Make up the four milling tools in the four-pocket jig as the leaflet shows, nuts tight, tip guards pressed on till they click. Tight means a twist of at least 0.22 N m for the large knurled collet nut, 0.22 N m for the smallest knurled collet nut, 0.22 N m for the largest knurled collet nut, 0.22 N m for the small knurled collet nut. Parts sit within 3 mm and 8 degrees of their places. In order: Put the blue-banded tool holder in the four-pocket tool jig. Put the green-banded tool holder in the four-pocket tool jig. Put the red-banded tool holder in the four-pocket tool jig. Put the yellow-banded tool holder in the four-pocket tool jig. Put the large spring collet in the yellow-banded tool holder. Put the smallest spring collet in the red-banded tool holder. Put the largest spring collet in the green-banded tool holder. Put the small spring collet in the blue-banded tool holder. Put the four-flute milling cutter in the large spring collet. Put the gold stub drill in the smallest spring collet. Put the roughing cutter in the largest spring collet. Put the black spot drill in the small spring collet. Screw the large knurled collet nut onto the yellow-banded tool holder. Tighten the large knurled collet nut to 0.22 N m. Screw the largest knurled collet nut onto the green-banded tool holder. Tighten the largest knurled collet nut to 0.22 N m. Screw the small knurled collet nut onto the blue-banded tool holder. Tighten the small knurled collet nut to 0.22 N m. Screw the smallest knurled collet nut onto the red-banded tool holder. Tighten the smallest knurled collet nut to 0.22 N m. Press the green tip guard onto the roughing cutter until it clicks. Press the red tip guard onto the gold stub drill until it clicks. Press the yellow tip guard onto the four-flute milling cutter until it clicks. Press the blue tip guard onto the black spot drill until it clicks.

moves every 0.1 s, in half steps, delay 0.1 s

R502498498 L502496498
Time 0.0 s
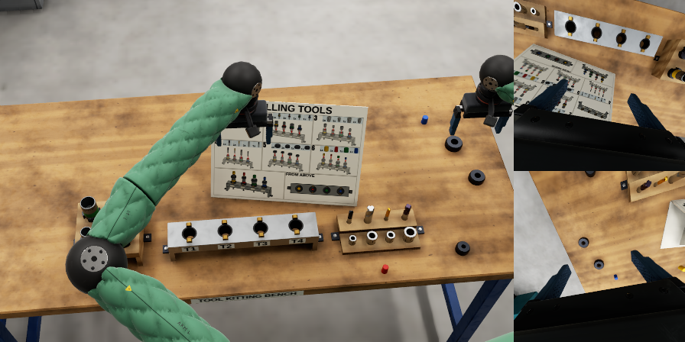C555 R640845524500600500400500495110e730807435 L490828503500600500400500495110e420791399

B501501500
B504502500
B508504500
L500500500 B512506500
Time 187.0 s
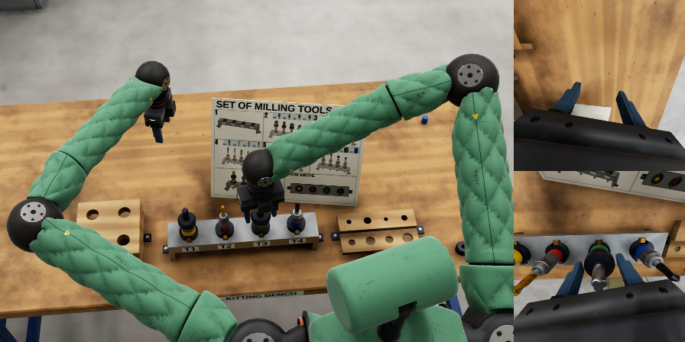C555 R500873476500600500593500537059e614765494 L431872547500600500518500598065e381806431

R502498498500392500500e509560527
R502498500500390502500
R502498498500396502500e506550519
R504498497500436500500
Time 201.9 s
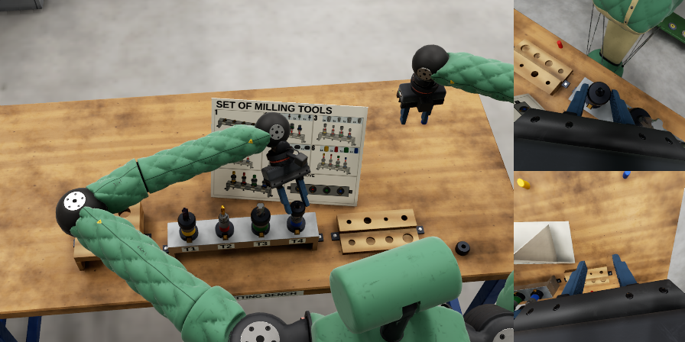C555 R602847536500600500599500513047e706776464 L524866478530574440411500455040e395833454

L500506498
L500506498
L500508498e505502505
L502508498
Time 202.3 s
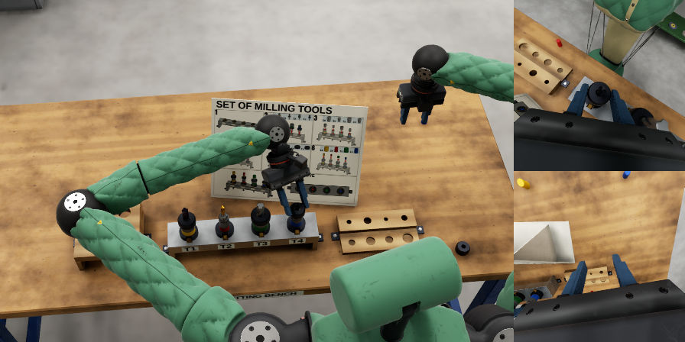C555 R602847536500600500599500513047e706776464 L524868478530574440411500455040e395834454

L502506498
L500508498
L500508498
L500508498
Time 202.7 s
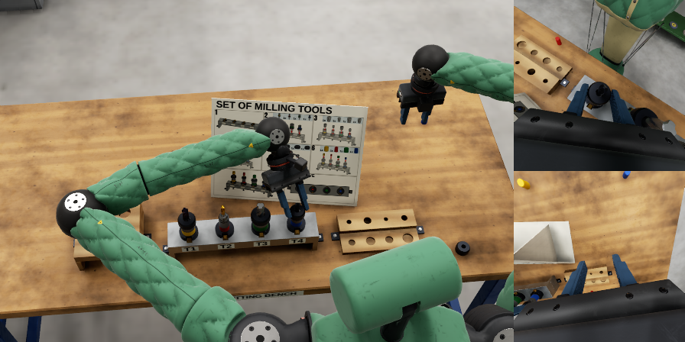C555 R602847536500600500599500513047e706776464 L524870478530574440411500455040e395834454

L500498498
hold
hold
hold
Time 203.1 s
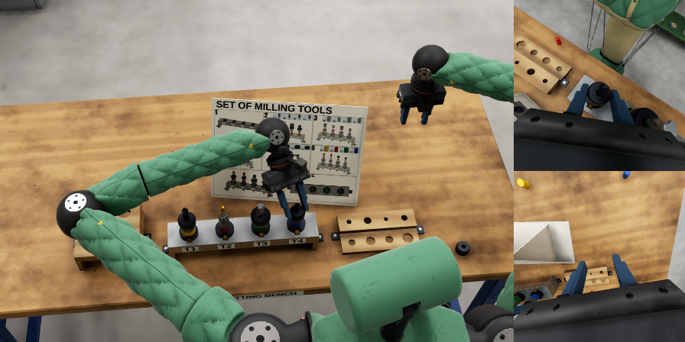C555 R602847536500600500599500513047e706776464 L524871478530574440411500455040e395835454

hold
hold
L500498498500500500515
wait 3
L502496498502500500500
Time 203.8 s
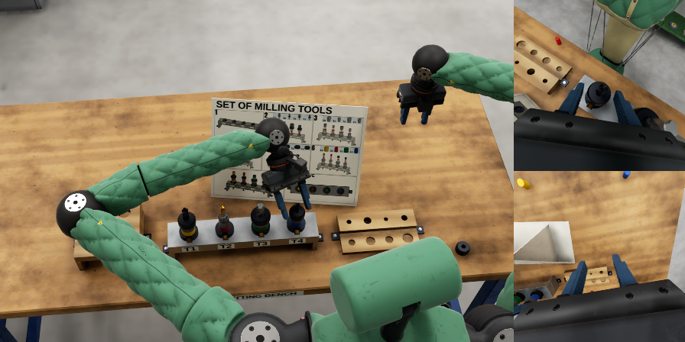C555 R602847536500600500599500513047e706776464 L524871478530574440411500455055e395835454

L502498498509500502500
L500500498516500507500
L500500498523500512500
L500500500529500515500
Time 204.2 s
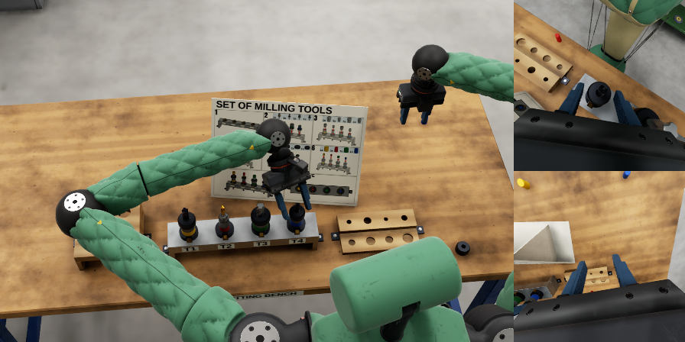C555 R602847536500600500599500513047e706776464 L524871478528578445411501455055e395834454

L500502500532500517500
L500502500534500516500
L500500500534500516500e508470511
L500500498532498517500
